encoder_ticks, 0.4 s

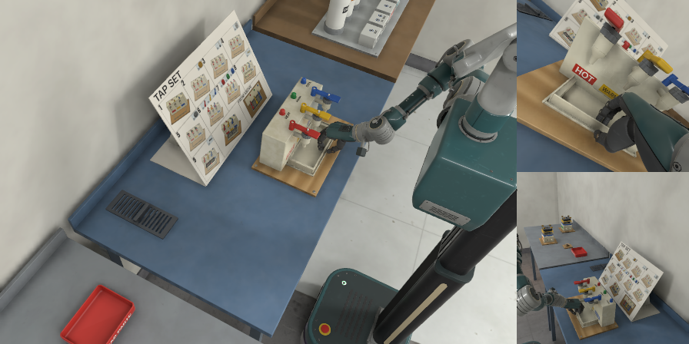R joints 14 73 -71 121 -26 -48 103, 386 -253 835, 24 2 -97, 97 -2 24, 14, tips 15 32 124, 23 61 125, 6 62 125, -10 43 58, -22 42 53. Torso joints 798. Base. Camera 215 793 2042, 22 -56 -80, -89 -45 7
2205,2880,1242,3422,1756,1504,3224,14,15,32,124,23,61,125,6,62,125,-10,43,58,-22,42,53,798,0,0,2048

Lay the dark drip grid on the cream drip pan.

2208,2888,1245,3436,1765,1500,3219,16,15,31,125,23,63,125,6,63,125,-10,41,65,-21,40,58,798,0,0,2048
